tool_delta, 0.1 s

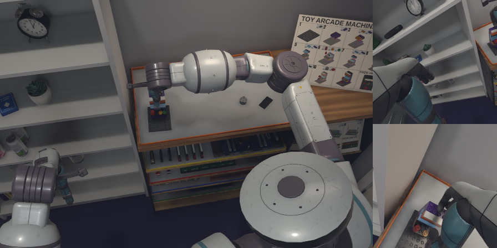R -118 1052 814, 1 99 -12, -6 12 99, 28, tips 24 25 134, 24 92 135, 9 54 93. L -370 908 406, 0 100 0, 48 0 -88, 119, tips 21 14 152, 30 -130 154, 6 -130 154. Camera 1183, 0 83 55, 100 0 0

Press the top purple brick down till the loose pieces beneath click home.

R500501505500500500501t500500500i500500500m500500499 L500500500
